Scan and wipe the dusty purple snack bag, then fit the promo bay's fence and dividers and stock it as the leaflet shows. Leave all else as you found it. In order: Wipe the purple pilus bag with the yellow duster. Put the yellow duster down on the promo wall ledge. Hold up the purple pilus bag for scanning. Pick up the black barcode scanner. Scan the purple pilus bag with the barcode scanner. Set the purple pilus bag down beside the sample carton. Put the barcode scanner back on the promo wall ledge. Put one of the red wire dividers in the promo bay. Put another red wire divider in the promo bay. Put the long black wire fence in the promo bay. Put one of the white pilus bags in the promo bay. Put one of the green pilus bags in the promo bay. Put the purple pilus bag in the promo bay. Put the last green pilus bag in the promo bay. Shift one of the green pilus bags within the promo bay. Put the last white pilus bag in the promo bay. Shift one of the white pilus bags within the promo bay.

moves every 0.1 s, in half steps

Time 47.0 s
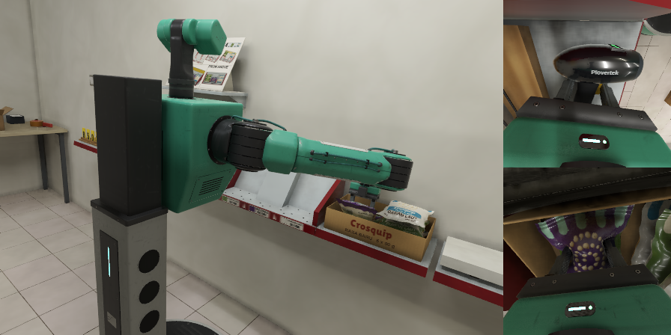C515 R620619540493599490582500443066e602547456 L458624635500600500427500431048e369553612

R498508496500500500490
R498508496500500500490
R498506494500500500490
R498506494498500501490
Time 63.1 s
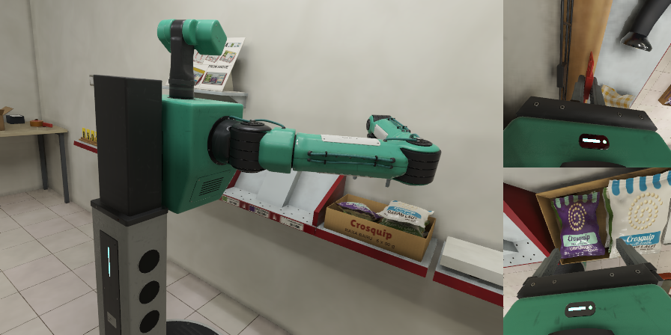C515 R619578526505600506580500440110e602534431 L439607683500600500440500420012e375546615

hold
L500478500
L499458498
L501448487502496499500
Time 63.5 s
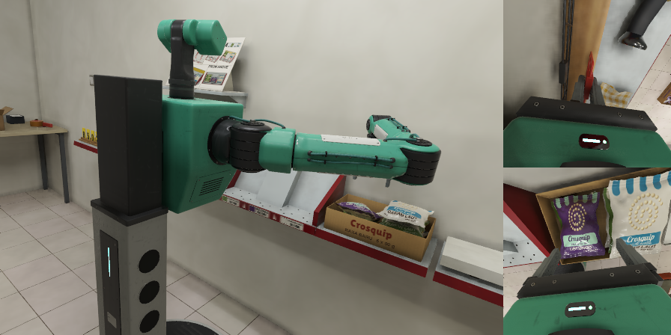C515 R619579526505600506580500440110e602534431 L439603683500600499440499420011e375544615

L500450468502490499500e481478497
L497454434500484500500
L496460406500476500500
L496464391498472501500
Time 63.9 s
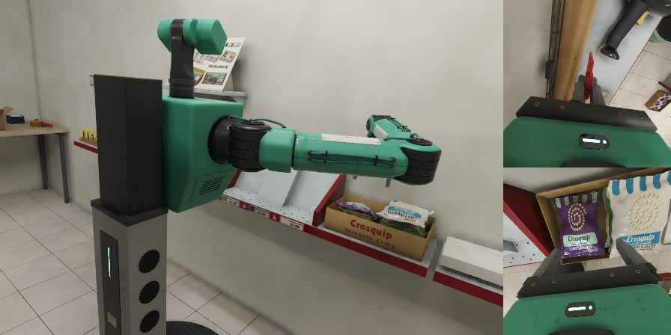C515 R619578526505600506580500440110e602534431 L439593668500600501453501412011e366541612

L497464389498472501500
L501466389498470501500
L507468391498470501500
L516470392498470501500e482486492
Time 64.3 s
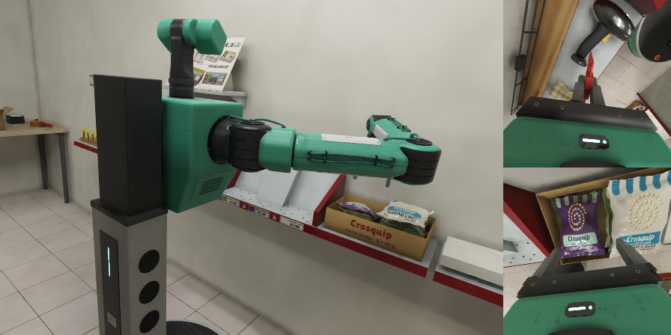C515 R619578526505600506580500440110e602534431 L441586644500600501473501404011e356539607

L526472390498472501500
L536474394498472501500
L546476397497470499500
R499500498 L551480399498470501500
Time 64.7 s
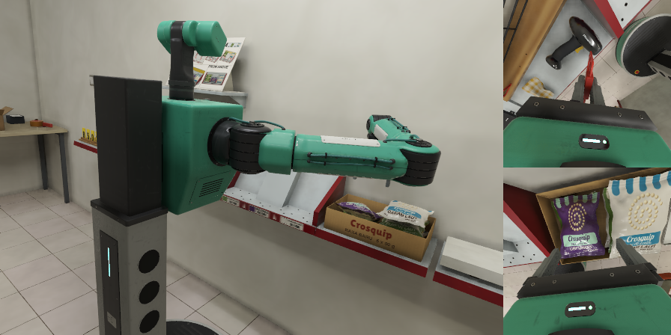C515 R619578526505600506580500440110e602535431 L449582622500600501495501400011e356537608

L554482402498470501500
L562484405500470500500
L568486409500472500500
L578490416500470500500e594492533
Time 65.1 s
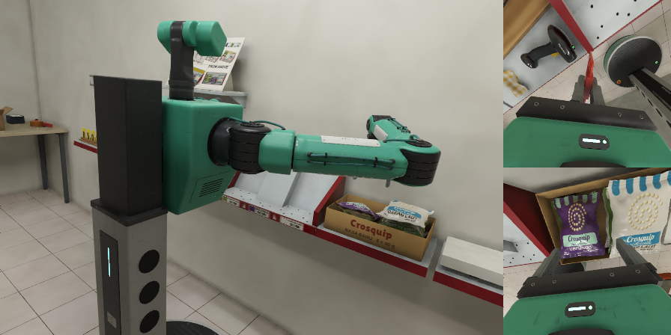C515 R619579526505600506580500440110e602535431 L463579603499600501516501401011e369537613

L584496426499470498500
L592502436499470498500
L595504443497470499500
L599506450500472500500
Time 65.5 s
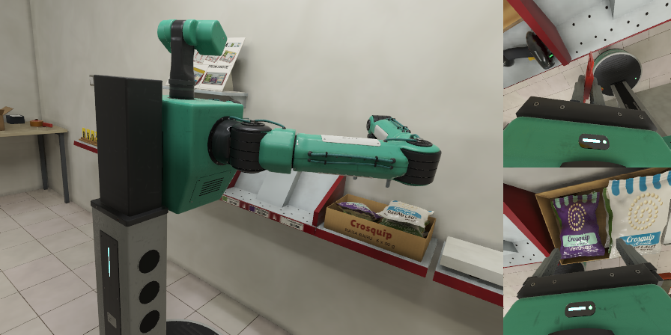C515 R619579526505600506580500440110e602534431 L483580590499600500538500407011e393536619

L599506452500472500500
L601508452499470498500e618496497
L599508452501470497500e615494489
L599506452501472497500
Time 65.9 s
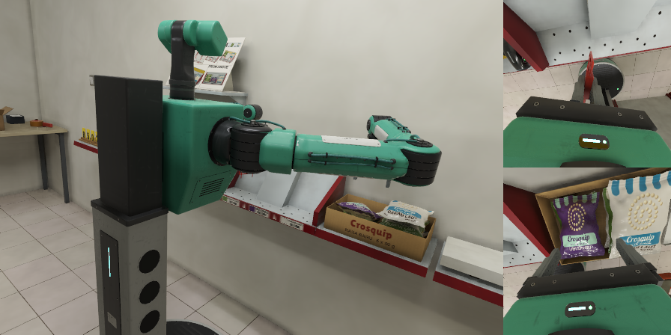C515 R620579526505600506580500440110e602534431 L506582579499600500557501418011e418536618

L599506452499472498500
L600506454499472498500
L600508454502472499500
L599516457502472499500
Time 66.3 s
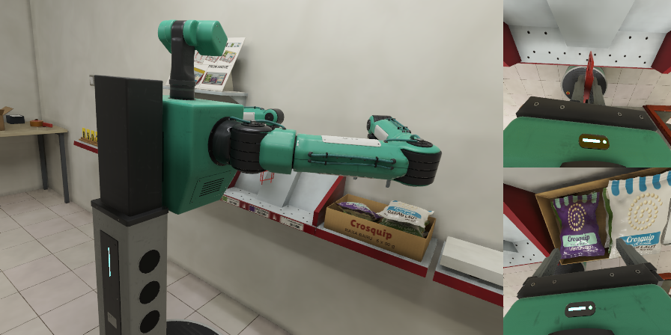C515 R620579526505600506580500440110e602534431 L525584571499600500571501430011e442537611

L593530463499476498500
L581554475499482498500e570524460
Re501498502 L563574489501490497500
L540568498501496497500e531536476
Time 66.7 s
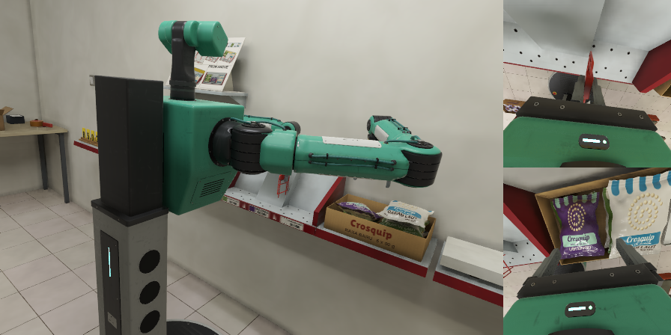C515 R620578526505600507580500440110e602535431 L544596565499600500580501440011e458541603

L520550502
L506536504
L502518504
L499508503
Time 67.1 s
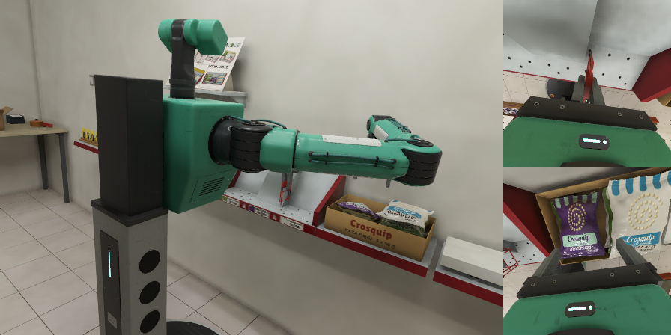C515 R619579526505600506580500440110e602534431 L546603565500600500580500440011e460546601

hold
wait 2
L497498499
L497500499
L498510501
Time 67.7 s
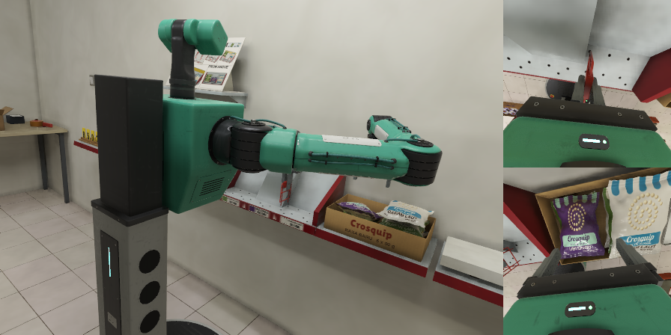C515 R620579526505600507580500440110e602534431 L546604565500600500580500440011e460547601

L502518504
L501522502
L498522501
L496520500
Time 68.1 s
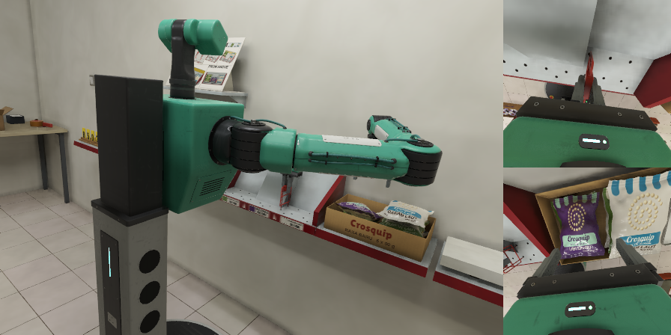C515 R620579526505600506580500440110e602534431 L547608566500600500580500440011e460549600

L497520499
L498528501
L499534503
L497534503
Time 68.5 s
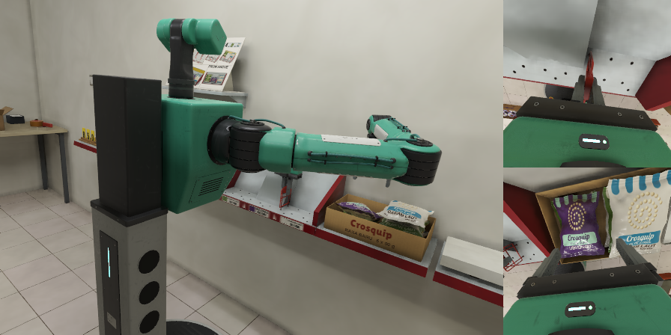C515 R619579526505600507580500440110e602534431 L547612566500600501580501440011e460551600

hold
hold
hold
L497498499
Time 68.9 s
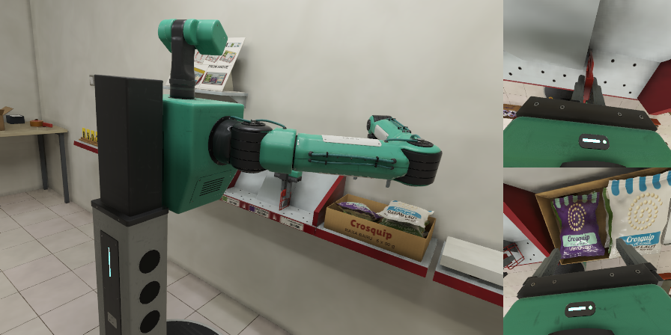C515 R619579526505600507580500440110e602534431 L546614566500600500580500440011e460552600

hold
L498498501500500500527
hold
L497498499
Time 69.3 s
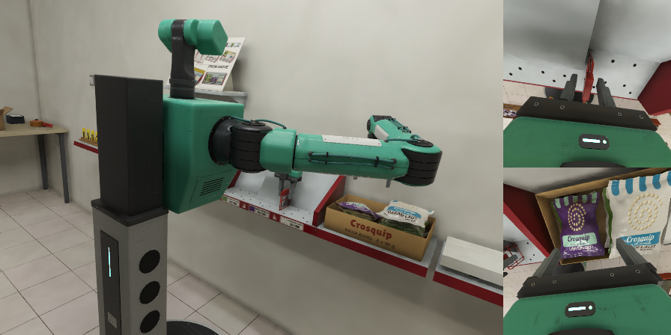C515 R620579526505600507580500440110e602534431 L547614566499600500580501440038e460552600

hold
hold
hold
L497484499
L497462499e502474504
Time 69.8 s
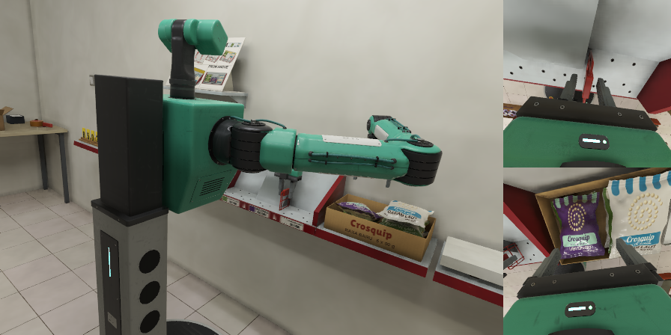C515 R620579526505600506580500440110e602534431 L547612566499600500580501440038e460552600

L494434502
L492410506
L474412520500506500500
L449440543500516500500
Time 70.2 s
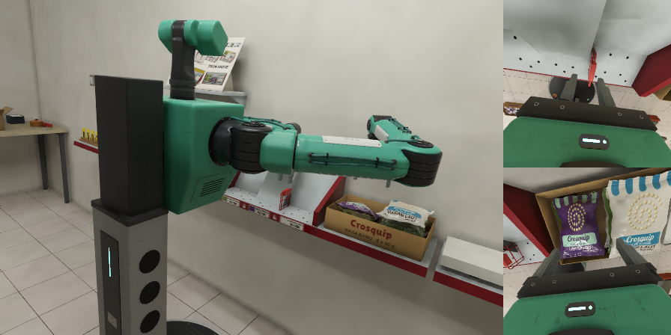C515 R620579526505600507580500441110e602534431 L543595569500600500578501438038e458543602

L426468561500522500500
L416484569500524500500e414492544
L411490574500524500500e407492543
L413492573500526500500e405496537
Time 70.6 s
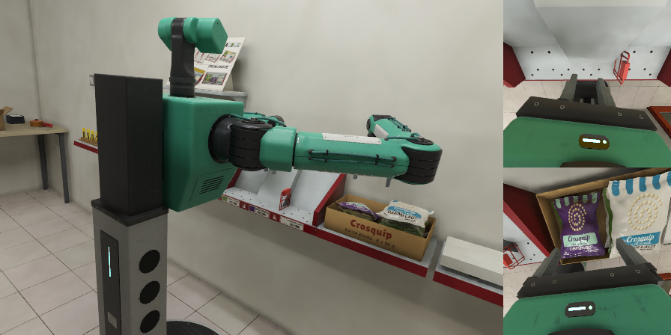C515 R619579526505600506580500441110e602533431 L526592584500600501566500425038e440540612

L413494573498526501500e407500532
Re500500506 L413490573498526501500e409492525
L411492574501526502500
L413488573500526500500
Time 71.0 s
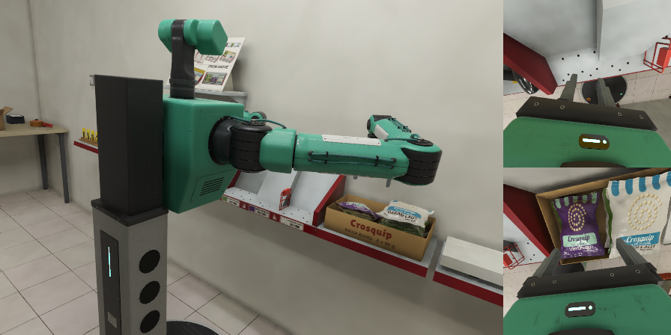C515 R620579526505600507580500440110e602534431 L507590600500600500550500413038e418539618

L413494571500524500500
L415492572500524500500
L414492575500526500500e416492500
L416494574500526500500e419488497
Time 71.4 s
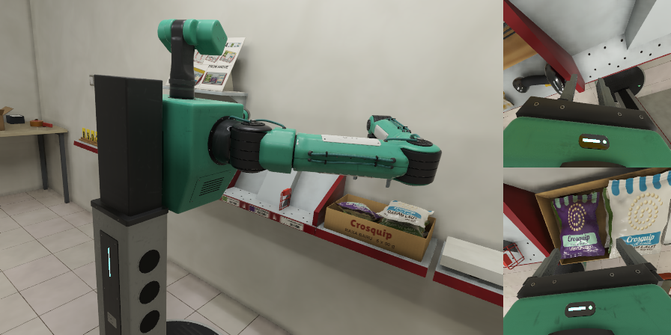C515 R619579526505600506580500440110e602534431 L489589615500600500532500405038e398539619

L417494576500524500500
L417494578500524500500
L418496579500526500500
L420500579500526500500
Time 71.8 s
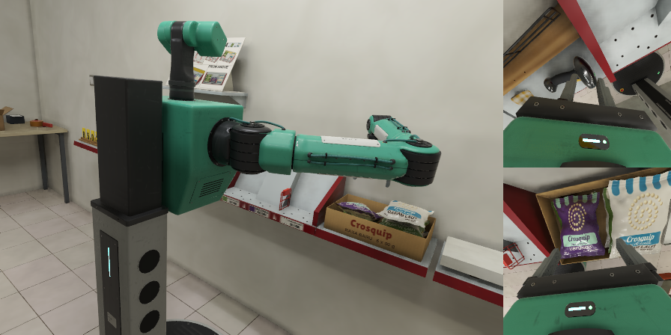C515 R619579526505600507580500441110e602535431 L472588632500600499514499401038e382538617

L421500581503524501500e444496486
L423500582503524501500e453494487
L425500581500526500500e462498487
L423502582500526500500e468498490
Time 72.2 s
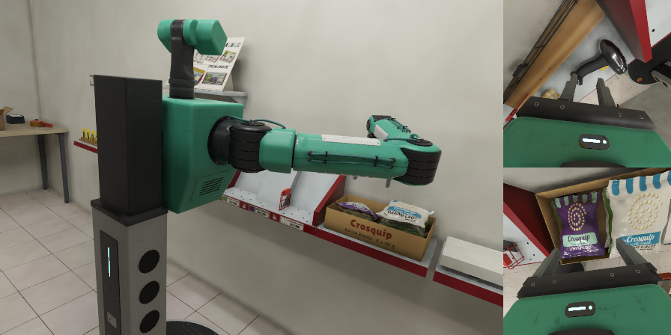C515 R619578526505600506580500440110e602534431 L456588650500600499495499400038e370538614

L424502583502526499500
L425502581502526499500
L425500581502526499500
L425502581500526500500
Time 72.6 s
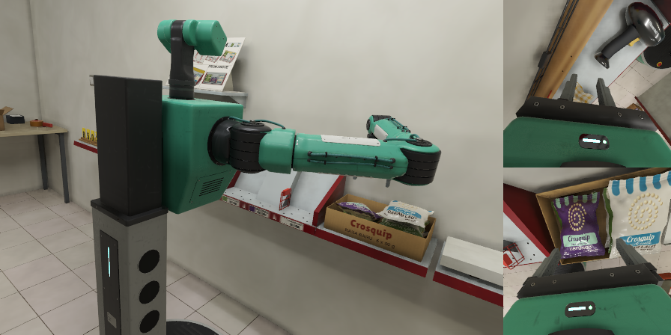C515 R619579526505600506580500440110e602534431 L439589668500600500476500403038e365538611

L425500581500524500500
L425500581502524499500e509498505
L426502583503526501500e512494504
L428502582503526501500e526496511
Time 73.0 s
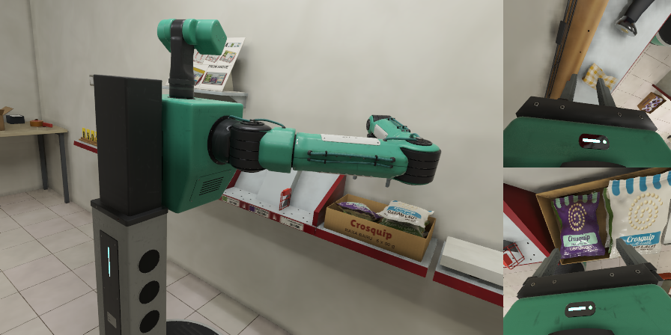C515 R619579526505600506580500440110e602534431 L423590685500600499459499409038e365537612

L428502582502526499500e533498512
L428500582502526499500
L435502573502522499500
L450502557502518499500
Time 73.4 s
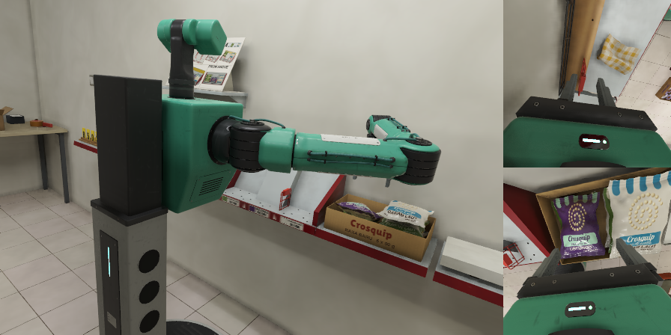C515 R619579526505600506580500440110e602534431 L410591700501600499445499417038e373537614

L468504537503512501500
L487508516
L497508503
L499504498
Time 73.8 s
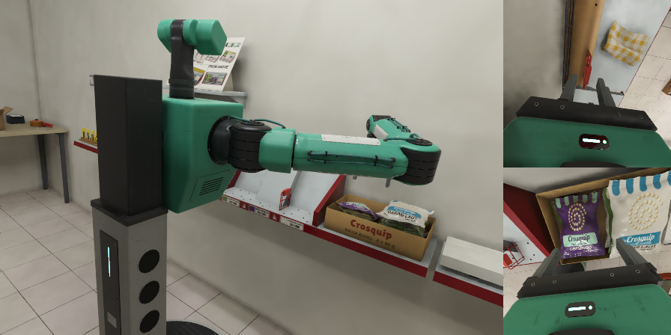C515 R619579526505600506580500440110e602534431 L405593706500600500441500420038e378538616

hold
hold
hold
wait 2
L502496495
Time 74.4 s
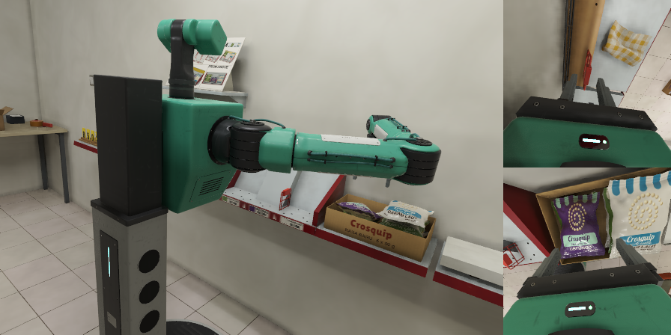C515 R619579526505600506580500440110e602534431 L405593706500600500441500420038e378538616

hold
hold
hold
L498518501
L498538505500502500500
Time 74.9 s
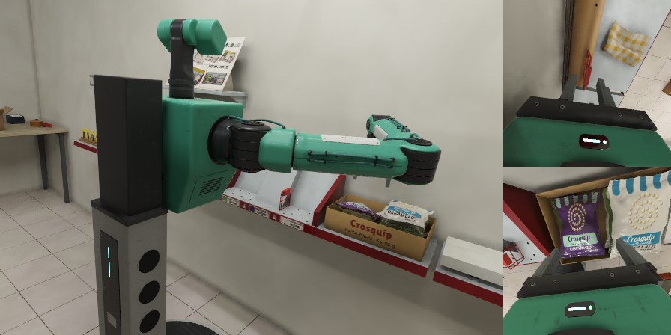C515 R619579526505600506580500440110e602534431 L405593706500600500441500420038e378538616

L498550505
L499546503
L499540498
L498530496
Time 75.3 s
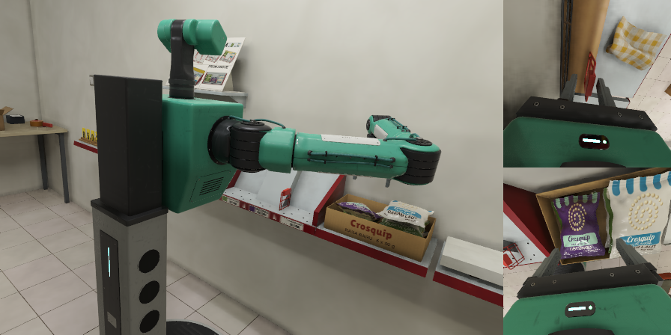C515 R619579526505600506580500441110e602534431 L405604707500600500440500420038e381543616

L498518496
hold
hold
L498496496502500499462
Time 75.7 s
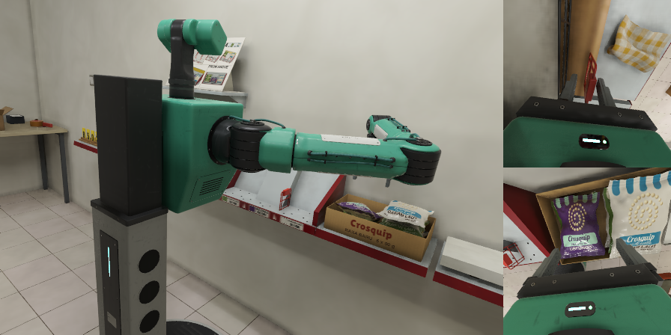C515 R619579526505600506580500440110e602534431 L405607707500600500440500420038e382544616

hold
hold
hold
hold
hold
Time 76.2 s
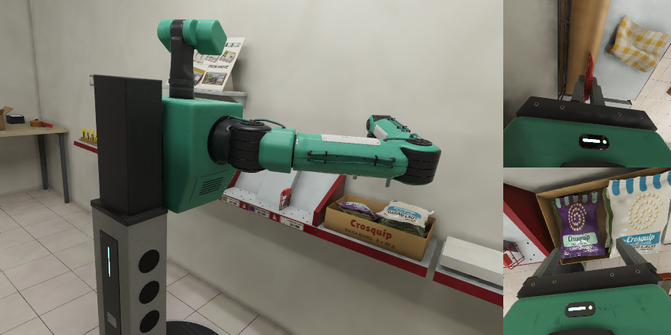C515 R619579526505600506580500440110e602534431 L405607707500600501440500420011e381544616

hold
hold
L501480497
L500462496
L505452485499496498500
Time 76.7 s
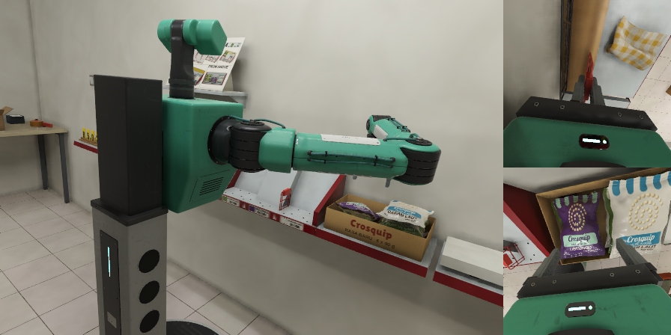C515 R619579527505600506580500440110e602534431 L405602707500600501440501420011e380543616

L513452469499492498500e467476494
L526462444500484500500
L538470419498476501500
L545478405498472501500
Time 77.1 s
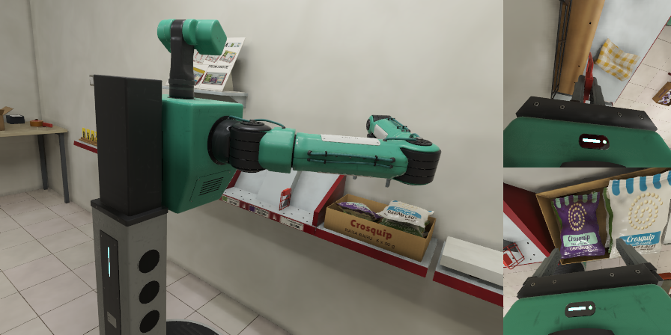C515 R619578526505600506580500440110e602534431 L412595694500600501452501412011e367539613

L549478399498472501500
L549478399498472501500
L549478399497470499500e464494482
L547478400499470498500e473490487
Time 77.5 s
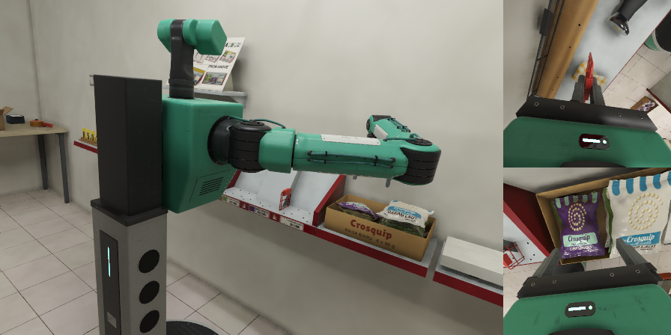C515 R619579526505600506580500440110e602534431 L421592676500600501469501405011e356538608

L548478402500470500500
L547478400498470501500
L550480401497470499500
L548480402497470499500
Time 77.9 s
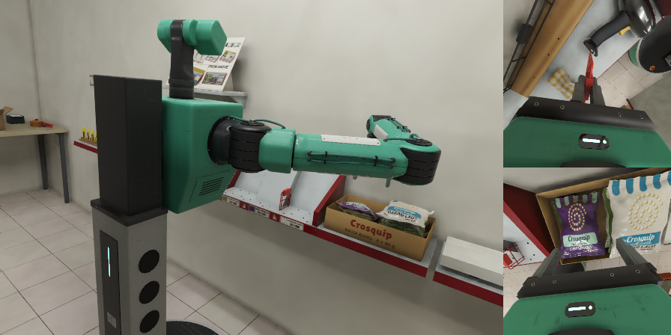C515 R619579526505600506580500440110e602534431 L433587653500600501493501400011e352537605

L550480401498470501500
L548480402498472501500e515492509
L550480401500472500500e520490511
L550480401500470500500
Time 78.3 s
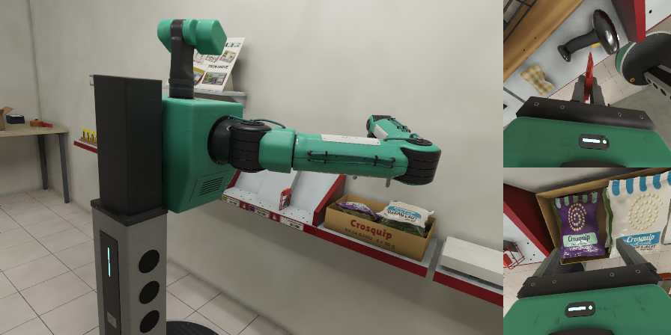C515 R619579526505600506580500440110e602534431 L444583632500600501515501401011e353536606

L550480401498470501500
L551480403497470499500
L554482406499470498500
Re500500506 L562486409500470500500e564492528
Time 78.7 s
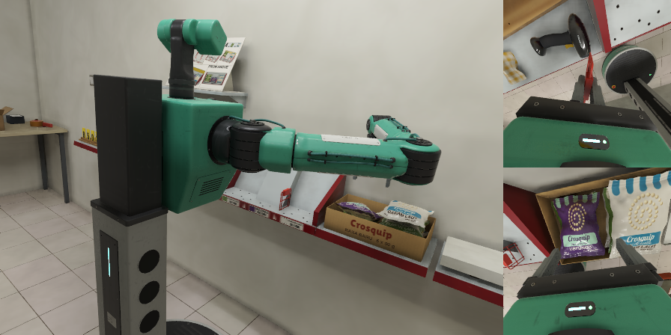C515 R619579526505600506580500440110e602534431 L455580612500600501536501407011e361535610

L569490417500470500500e580492532
L580494428498468501500e594496533
L587500438498468501500e606498530
L595508452500468500500e612502525
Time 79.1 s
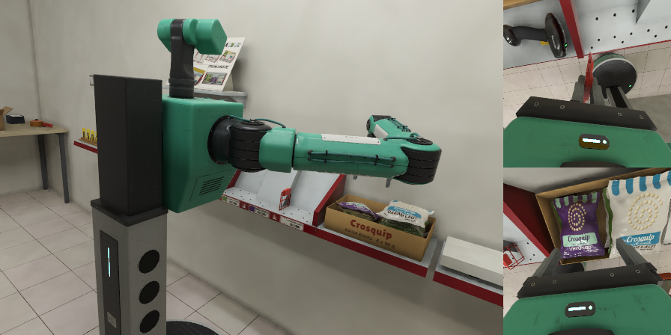C515 R619579526505600506580500440110e602533431 L473580598499600500557501418011e380534616

L601512462501470497500e615500517
L602514469499472498500
L601514473499472498500
L598526476501474497500
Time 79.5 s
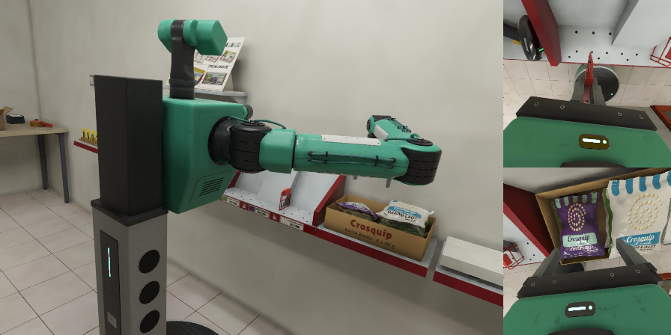C515 R620579526505600506580500440110e602534431 L495583591499600500573501432011e404535619

L592540481501476497500
L576560490500484500500
L558574498499492498500
L536566503e536530492
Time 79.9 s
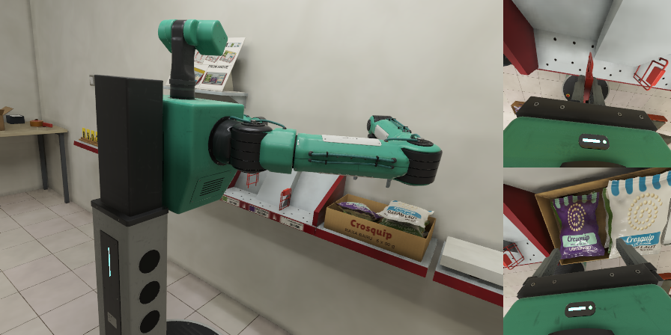C515 R620579526505600506580500440110e602534431 L511597589499600500580500440011e421541617

L517546504
L504528505502500499500
L500520500
hold
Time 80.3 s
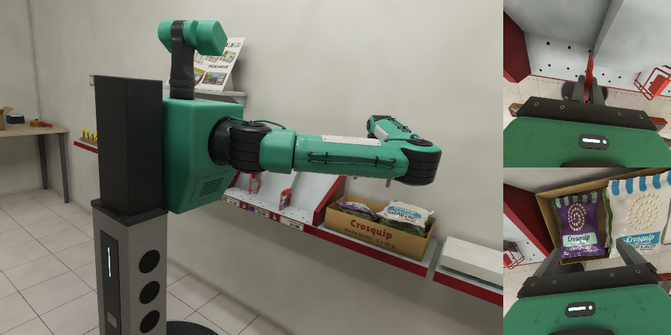C515 R619579526505600507580500440110e602534431 L513603590499600500580501440011e424544617

L497502499
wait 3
L496498502
L494500502
L494500502
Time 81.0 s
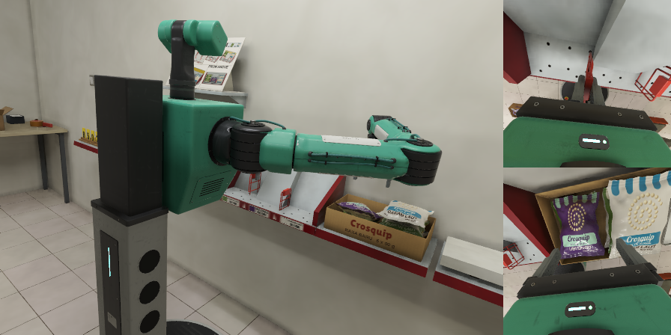C515 R620579526505600507580500440110e602534431 L513603590499600500580501440011e423544617

hold
hold
L501508502
L504520505
L503524503
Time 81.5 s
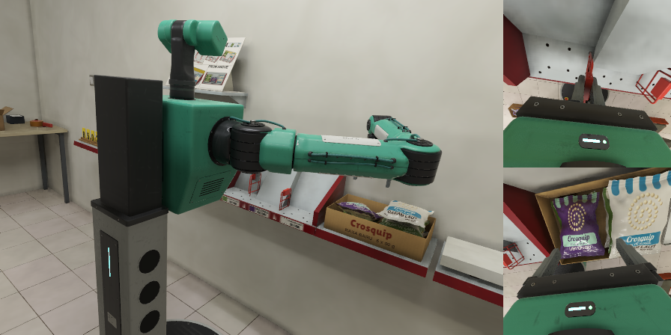C515 R619579526505600507580500440110e602534431 L513605590499600500580501440011e424546616

L501520502
L497520499
L497520499
L496522500
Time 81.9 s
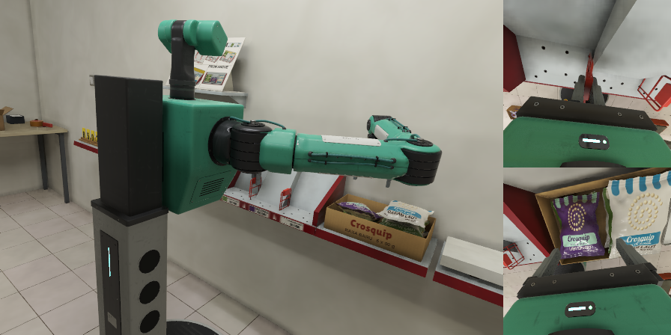C515 R620579526505600507580500440110e602534431 L514611591500600501580500440011e424548616

L497520499
hold
L497502497500500500500
hold
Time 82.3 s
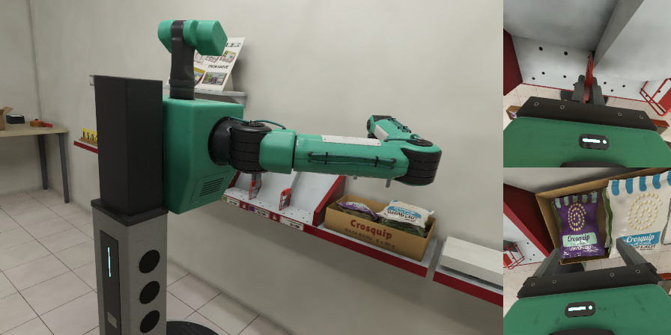C515 R619579526505600507580500440110e602534431 L514613591500600501580501440011e424550616

hold
L496502500498500501527
hold
hold
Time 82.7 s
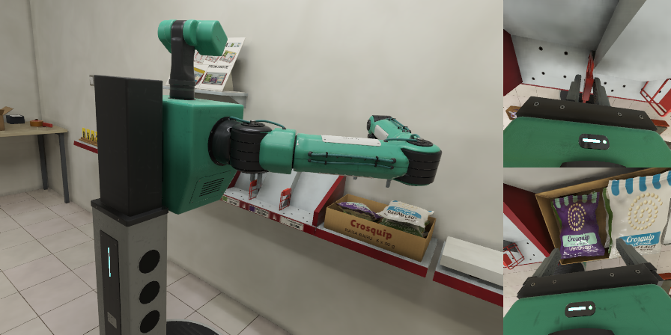C515 R620579526505600507580500440110e602534431 L513614591500600501580500440035e424550616

hold
hold
hold
L497494499
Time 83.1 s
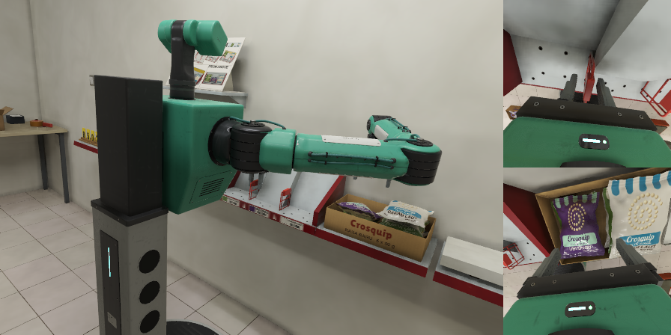C515 R619579526505600507580500440110e602534431 L513614591500600500580500440038e424550616

L497474499
L498450501
L494422502e500456504
L487408510502500499530
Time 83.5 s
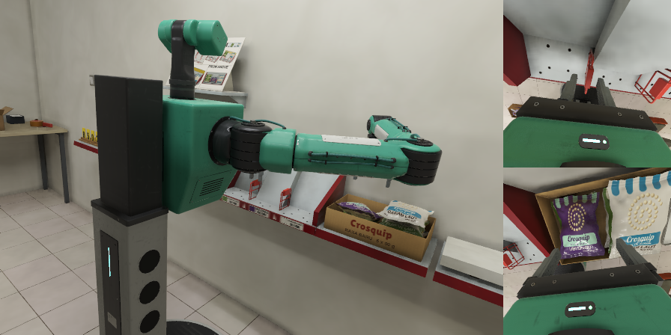C515 R620579526505600506580500440110e602534431 L513604591500600500580500440038e423545616

L467422529507500495500
L443448550511500491500
L426468567513500490500
L420478572515500489500
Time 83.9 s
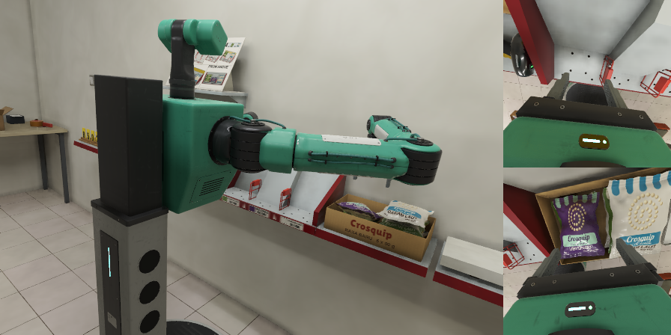C515 R619579526505600506580500441110e602534431 L501591603506599509580500440068e409538619

L420484572515500489500e394492501
L422484573515500489500e398490495
L423488575515500489500e398496488
L424492577514500488500e402500482
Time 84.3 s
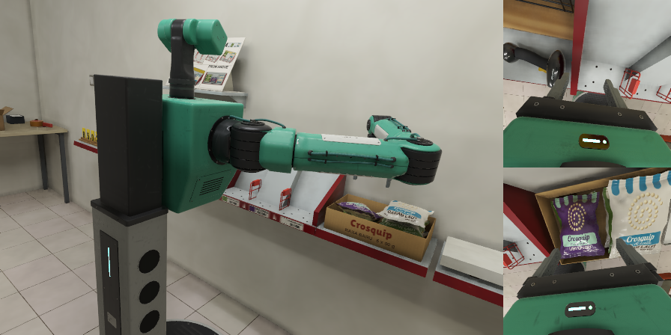C515 R620579526505600507580500440110e602534431 L484588619515597520580500440068e386537618

L426494583516500487500e404502477
L428496582517500489500e411506474
L431500585517498489500e417504472
L434504586516498487500
